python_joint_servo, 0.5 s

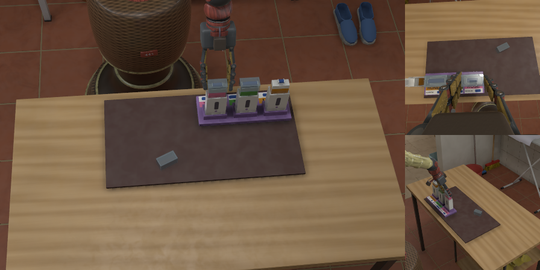R joints -19 -10 38 96 -15 37 36, 578 141 1006, 37 -4 -93, -12 -99 0, 55. Torso joints 132. Camera 1551 -171 2442, -49 14 -86, 21 98 4
arm.servo_j([-0.327, -0.171, 0.663, 1.672, -0.262, 0.646, 0.628])
arm.gripper.move(0.055)
torso.move(0.132)

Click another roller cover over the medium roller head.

arm.servo_j([-0.330, -0.173, 0.661, 1.673, -0.266, 0.655, 0.631])
arm.gripper.move(0.047)
